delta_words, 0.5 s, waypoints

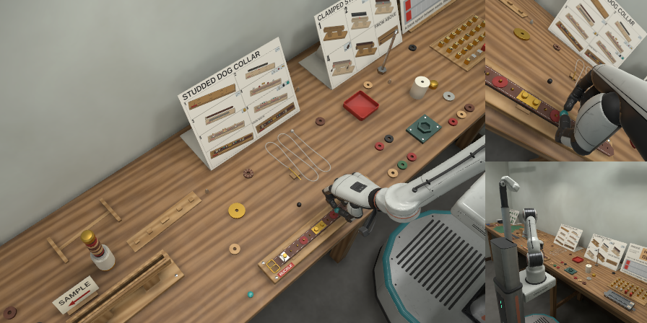R 302 1311 646, -5 100 6, -65 -7 76, 2, tips 24 50 155, 26 81 157, 9 64 89, -15 61 80, -31 59 73. Base. Camera 1361, 0 85 53, 100 0 0

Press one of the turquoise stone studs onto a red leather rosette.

R left 6 down 11 near 4 tipaway 0 close 2t500506498i501494498m500500501r500500499l501500500 B500500500
